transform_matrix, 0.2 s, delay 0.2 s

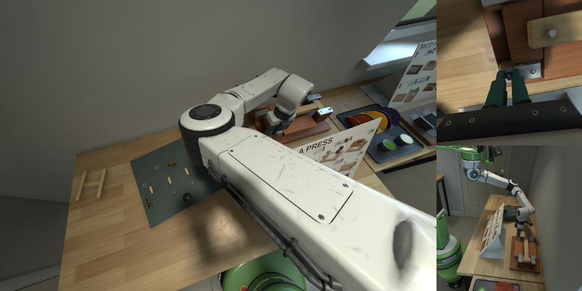R 763 -148 78, 0 -1 -100, 0 -100 1, 15. Base. Head -17 63. Camera 503 176 618, 43 -13 -89, -29 -96 0
matrix: 1.000 -0.004 0.003 0.763 -0.004 -1.000 -0.008 -0.148 0.003 0.008 -1.000 0.078; gripper: 0.015
base: 0.000 0.000 0.000
head: -0.299 1.100

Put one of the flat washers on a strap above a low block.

matrix: 1.000 -0.003 0.002 0.763 -0.003 -1.000 -0.007 -0.148 0.002 0.007 -1.000 0.078; gripper: 0.030
head: -0.298 1.100
